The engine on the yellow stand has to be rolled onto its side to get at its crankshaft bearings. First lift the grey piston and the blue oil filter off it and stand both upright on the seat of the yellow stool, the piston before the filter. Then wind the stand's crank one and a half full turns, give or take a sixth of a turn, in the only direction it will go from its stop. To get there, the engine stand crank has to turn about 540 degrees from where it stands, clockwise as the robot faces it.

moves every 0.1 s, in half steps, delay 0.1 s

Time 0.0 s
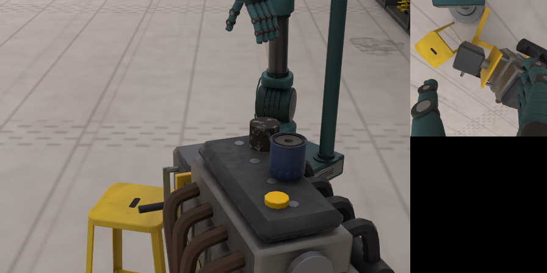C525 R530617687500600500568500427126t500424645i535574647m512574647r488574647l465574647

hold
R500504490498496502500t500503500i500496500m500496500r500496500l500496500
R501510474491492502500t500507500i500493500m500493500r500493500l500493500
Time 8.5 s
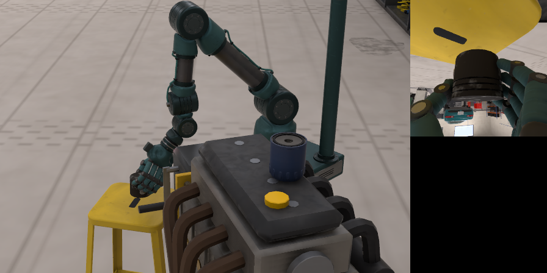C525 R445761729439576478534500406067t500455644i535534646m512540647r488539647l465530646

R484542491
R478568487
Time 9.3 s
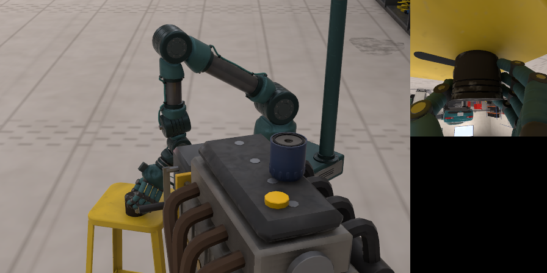C525 R440778726439576478534500406069t500453644i535534646m512541647r488539647l465531646

Rt500499500i500501500m500501500r500501500l500502500
Ri500502500m500501500r500501500
Rt500497500i500503500m500503500r500503500l500503500
Rt500493500i500509500m500507500r500508500l500509500
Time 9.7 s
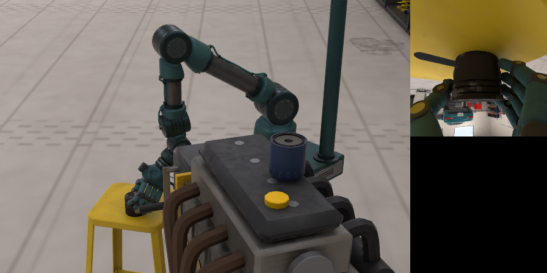C525 R440778726439576478534500406071t500452644i535536646m512542647r488541647l465532646

Rt500490500i500515501m500509500r500510500l500516501
Rt500491500i500515500m500509500r500510500l500518501
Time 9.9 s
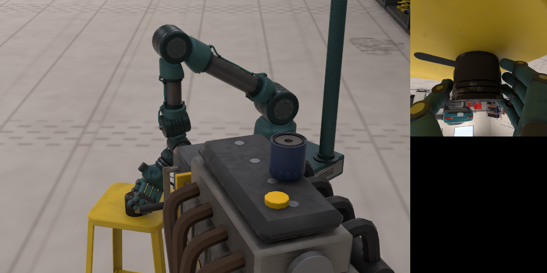C525 R440778726439576478534500406078t500449644i535540646m512546647r488545647l465537646

Rt500494500l500513500
Rt500498500
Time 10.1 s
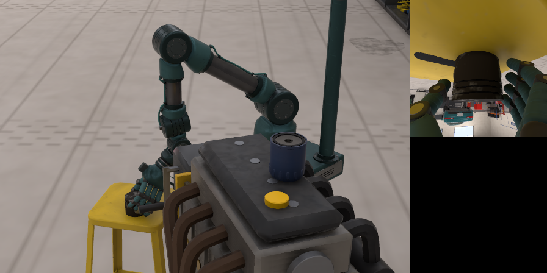C525 R440778727439576478534500406089t500444644i535550647m512551647r488551647l465548647

Rt500501500
R502488500t500500499i500502500m500502500r500502500l500502500
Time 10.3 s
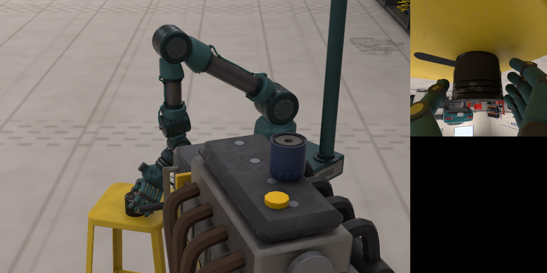C525 R440778727439576478534500406091t500444645i535553646m512553647r488553647l465552647

R502466500t500496500i500505500m500505500r500505500l500505500
R503436495500498500500t500494500i500506500m500506499r500506499l500506500
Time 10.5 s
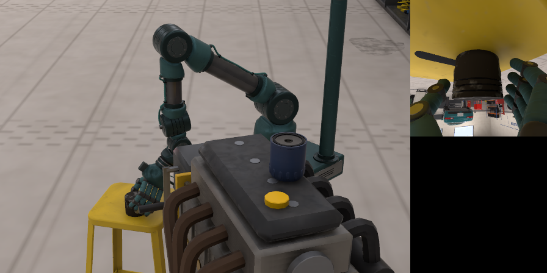C525 R440777727439576478534500406091t500444644i535554646m512554647r488553647l465553647

R503412484500496500500t500495500i500504500
R502396472500494500500m500502500r500502500
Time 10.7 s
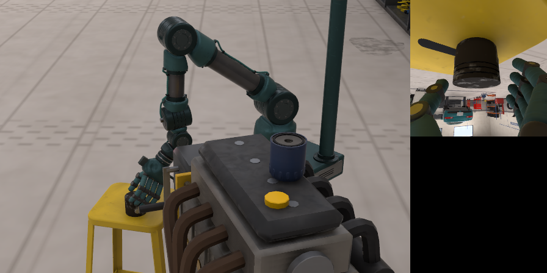C525 R440770726439576478535500406098t500441644i535557647m512557647r488557647l465557647

R498390459500492500500r500501500
R496392448500490500500
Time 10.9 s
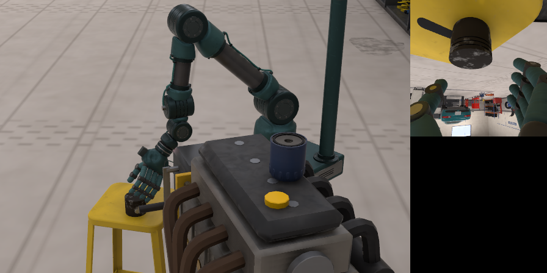C525 R441760723440576476537500407100t500440644i535558647m512559647r488559647l465558647

R493396442500488500500
R497398436500488500500
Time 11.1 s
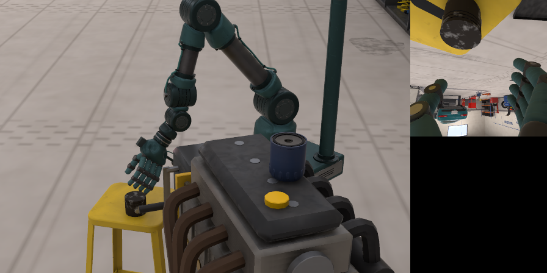C525 R440749717441576474540500408101t500440644i535558647m512559647r488559647l465558647

R499400434500488500500
R503402433500486500500
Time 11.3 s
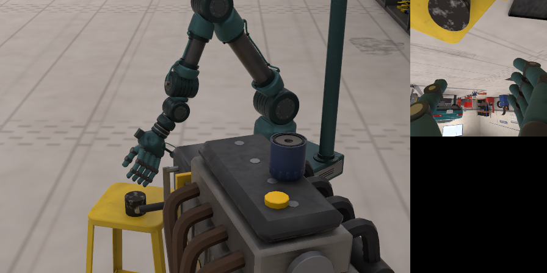C525 R440739711442576472544500410101t500440644i535558647m512559647r488559647l465558647

R505404434500486500500
R510402433498486502500
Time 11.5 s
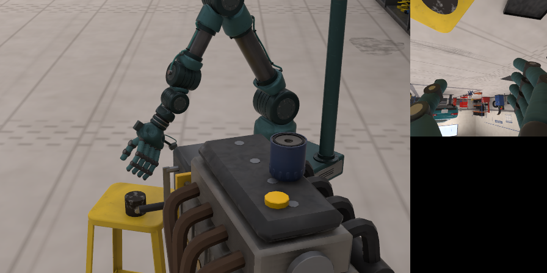C525 R440729704443576469548500412101t500440644i535558647m512559647r488559647l465558647

R513402433498488500500
R521404435500486500500
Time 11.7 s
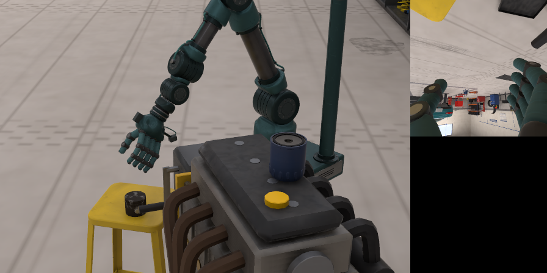C525 R442719698444576466552500415101t500440644i535558647m512559647r488559647l465558647

R528404434500486500500
R536410434500484500500
